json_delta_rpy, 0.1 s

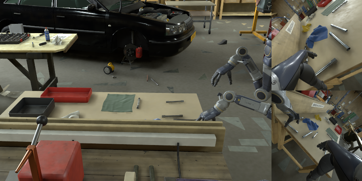R 294 -376 1028, 0 0 -100, 100 0 0, 96, tips 15 -12 123, 21 106 124, 4 106 125, -13 107 122, -28 104 102. L 508 -139 872, 0 0 -100, -98 20 0, 96, tips 15 12 123, 24 -105 125, 6 -106 126, -9 -39 69, -21 -38 62. Base. Camera 1175 1090 1744, -18 -89 -43, -98 20 -1

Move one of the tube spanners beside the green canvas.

{"left": {"thumb": {"thumb_x": 0.1, "thumb_y": -3.8, "thumb_z": 0.4}, "index": {"index_x": -0.1, "index_y": 2.8, "index_z": 0.5}, "middle": {"middle_x": 0.0, "middle_y": 2.6, "middle_z": 0.0}}}
